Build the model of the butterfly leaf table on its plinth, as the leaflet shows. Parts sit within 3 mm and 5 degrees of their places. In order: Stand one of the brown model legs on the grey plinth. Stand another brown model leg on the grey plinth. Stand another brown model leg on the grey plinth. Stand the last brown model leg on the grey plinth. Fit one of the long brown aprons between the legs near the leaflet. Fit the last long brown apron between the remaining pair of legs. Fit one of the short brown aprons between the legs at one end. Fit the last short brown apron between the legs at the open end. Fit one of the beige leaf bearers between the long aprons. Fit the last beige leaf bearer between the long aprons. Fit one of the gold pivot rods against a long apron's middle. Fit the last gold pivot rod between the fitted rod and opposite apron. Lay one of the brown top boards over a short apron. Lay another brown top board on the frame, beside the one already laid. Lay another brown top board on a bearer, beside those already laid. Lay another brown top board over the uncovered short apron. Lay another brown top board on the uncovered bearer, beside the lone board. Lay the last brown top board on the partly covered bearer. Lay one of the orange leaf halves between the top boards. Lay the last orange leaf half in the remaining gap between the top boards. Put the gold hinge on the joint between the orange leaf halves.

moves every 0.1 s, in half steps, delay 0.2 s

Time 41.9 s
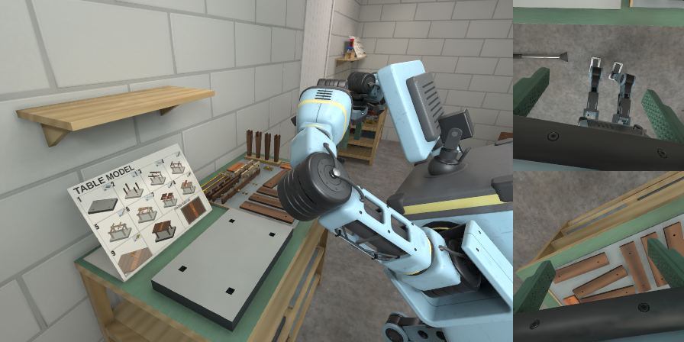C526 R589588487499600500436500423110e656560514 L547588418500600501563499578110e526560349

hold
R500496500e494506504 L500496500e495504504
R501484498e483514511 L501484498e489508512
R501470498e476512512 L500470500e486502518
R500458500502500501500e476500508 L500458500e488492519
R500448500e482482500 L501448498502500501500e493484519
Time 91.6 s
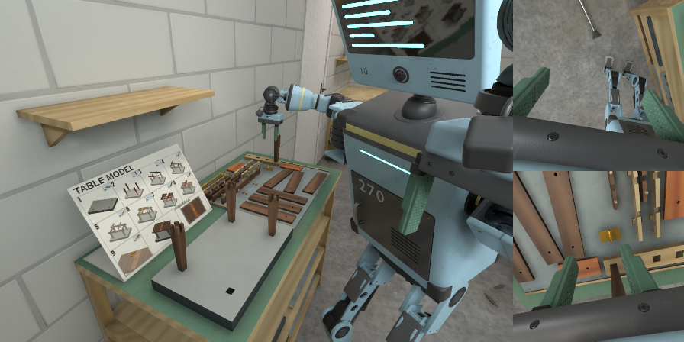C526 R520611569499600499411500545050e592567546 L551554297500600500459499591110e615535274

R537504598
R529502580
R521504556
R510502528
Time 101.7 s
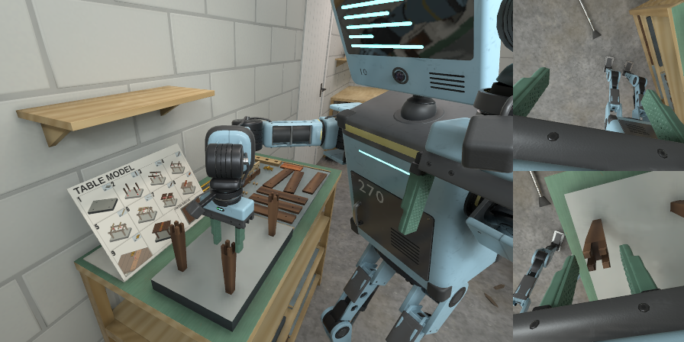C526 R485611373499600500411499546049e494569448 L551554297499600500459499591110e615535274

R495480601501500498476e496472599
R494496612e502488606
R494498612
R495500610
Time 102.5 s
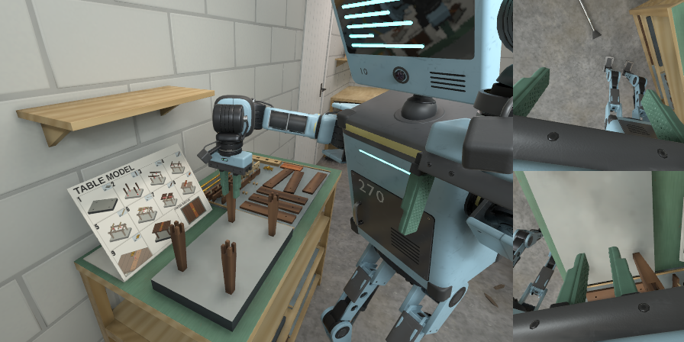C526 R483601418499600499411499546025e498563492 L551554297499600500459499591110e615535274

R496512608
R494516607
R494522607
R496526608
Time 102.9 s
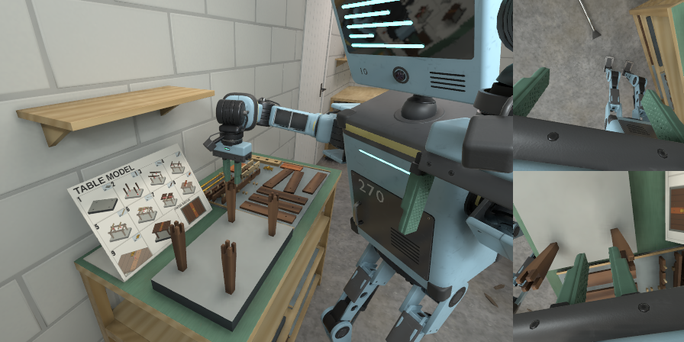C526 R482604439499600499411499546025e505566508 L551554297499600500459499591110e615535274

R495530606
R495534606
R494538603501502498500
R494542603
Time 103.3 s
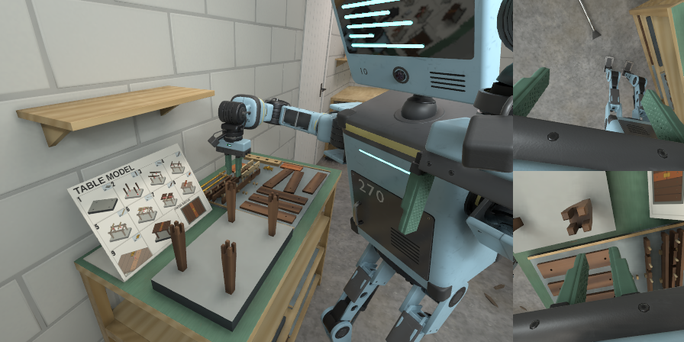C526 R481610462499600499411500546025e519569525 L551554297499600500459499591110e615535274

R495544601
R495544601
R495542601
R497542602e553500527
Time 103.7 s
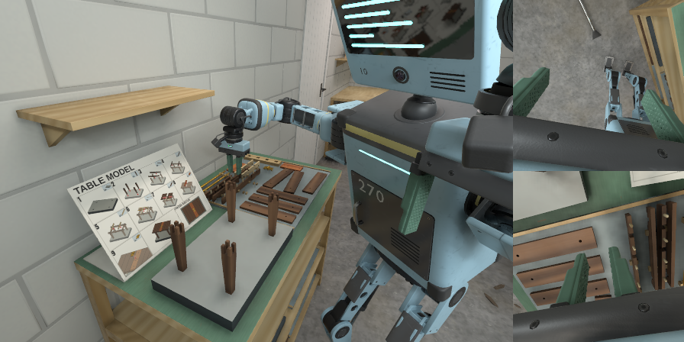C526 R480620487500600499412500547025e538570538 L551554297499600500459499591110e615535274

R495544601e548502520
R495544601e539504516
R497544602
R495542601
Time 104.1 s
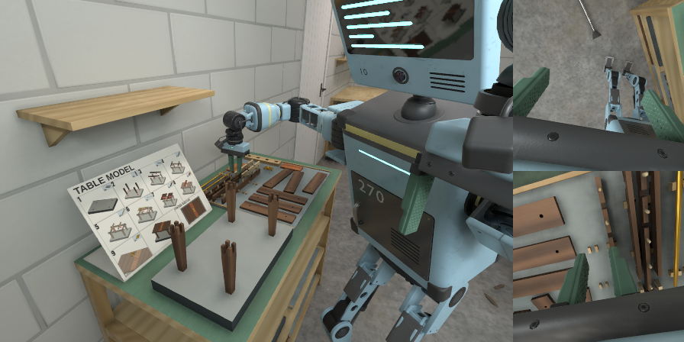C526 R479630510500600500412500547025e548570543 L551554297499600500459499591110e615535274

R495544601
R495542601
R495540597
R497532577502502501500
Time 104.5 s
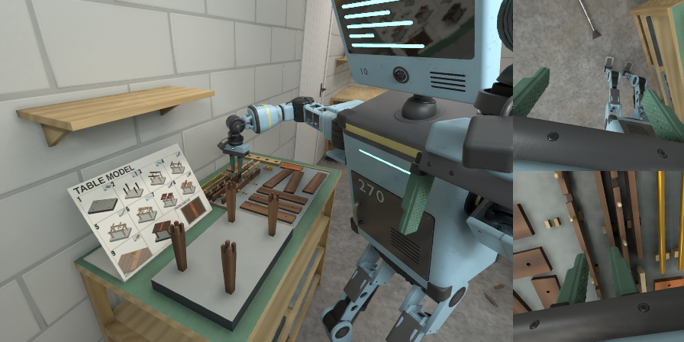C526 R478638529500600499412500547025e552569544 L551554297499600500459499591110e615535274

R498524553
R498510526
hold
hold
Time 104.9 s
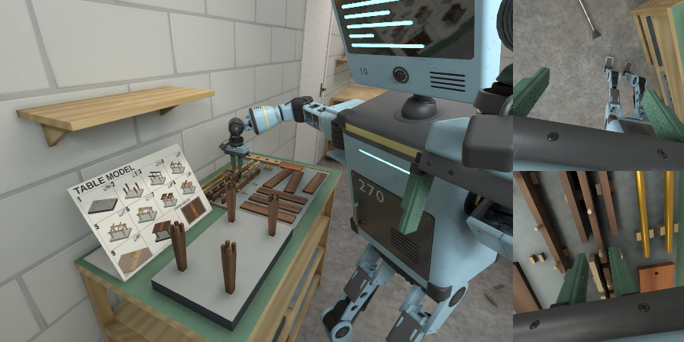C526 R478644544500600500412500548025e552569544 L551554297499600500459499591110e615535274

R501514498
R500530500
R500538500
R498536499
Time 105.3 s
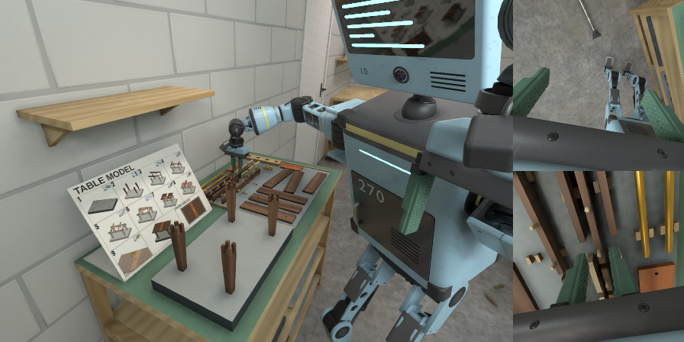C526 R478648544500600500412500548025e551569544 L551554297499600500459499591110e615535274

R500534500
R500528500499498502500
R500516500
hold
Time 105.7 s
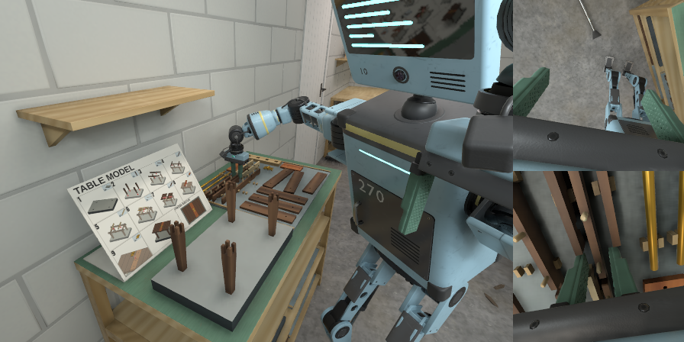C526 R478654544500600500412500548025e549570543 L551554297499600500459499591110e615535274

hold
R500500500500500500474
hold
hold
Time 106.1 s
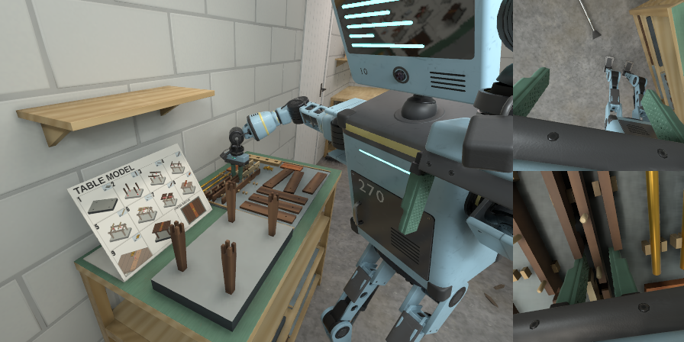C526 R478655544499600500412499547017e549570543 L551554297499600500459499591110e615535274

hold
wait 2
R500482500e512502504
R501460498e515502506
R504436493e523498507
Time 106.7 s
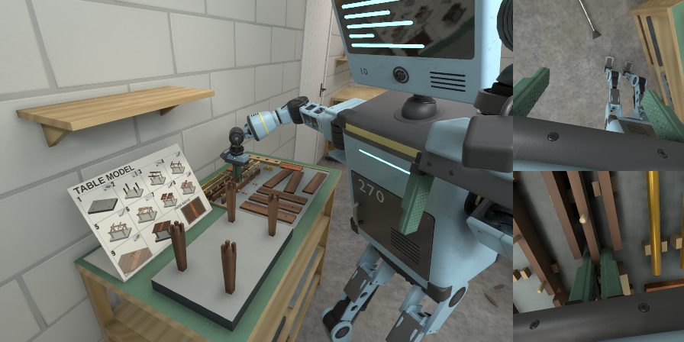C526 R478655544499600500412499547007e549570543 L551554297499600500459499591110e615535274

R506418483
R517418459
R526426437
R529436425
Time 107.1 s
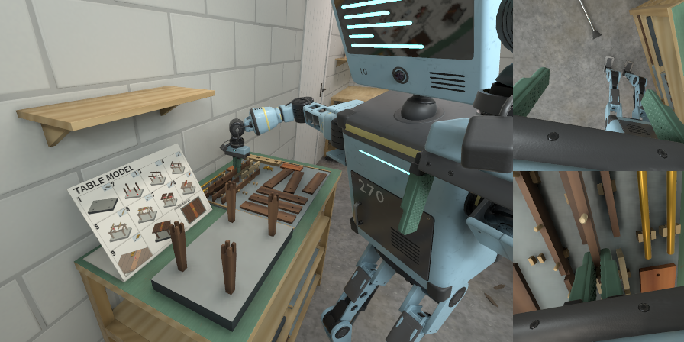C526 R478643542499600500412499547007e554570544 L551554297499600500459499591110e615535274

R531440422
R532442420e514502503
R531442417e502506501
R528442415e494502499
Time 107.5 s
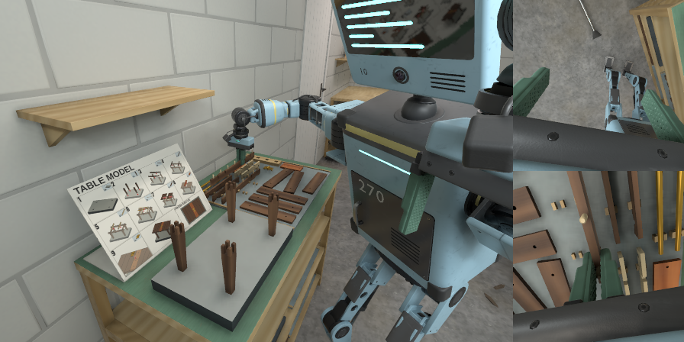C526 R484628527499600500412499547007e559568546 L551554297499600500459499591110e615535274

R524444413e478502495
R518454408499500497500
R509454403
R504466401
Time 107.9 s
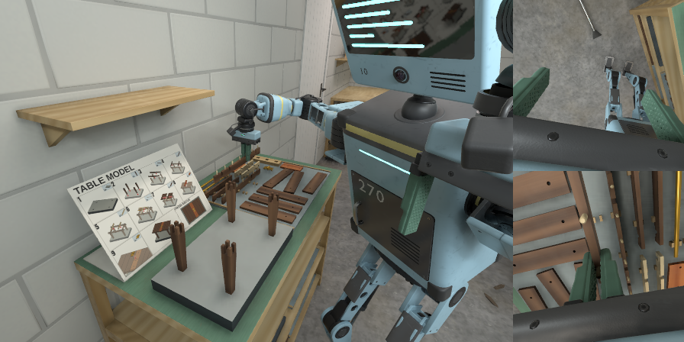C526 R491616510499600500412499547007e559569546 L551555297500600500459500591110e615535274

R495468401
R486474401
R478482399
R471490400
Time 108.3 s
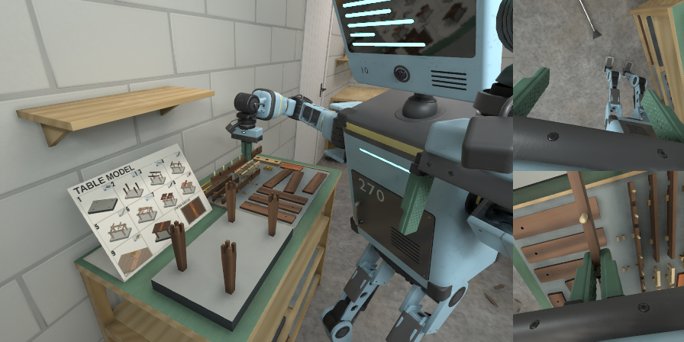C526 R492607488499600500412499547007e545568542 L551554297500600500459500591110e616534274

R465494401
R463498402
R462500404
R462500404
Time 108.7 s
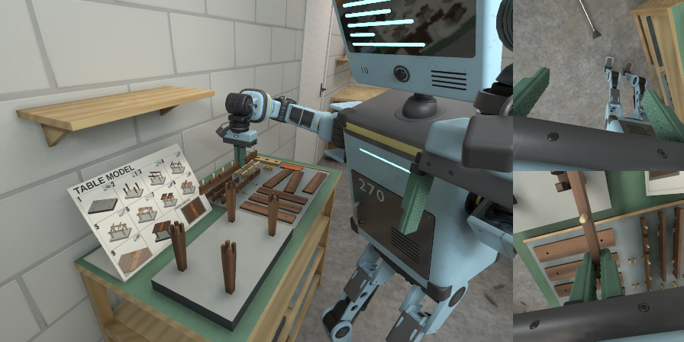C526 R485604464500600500412500547007e520568526 L551554297499600500459500591110e616534274

R460500403
R461500406
R464502412
R473512434e467496442
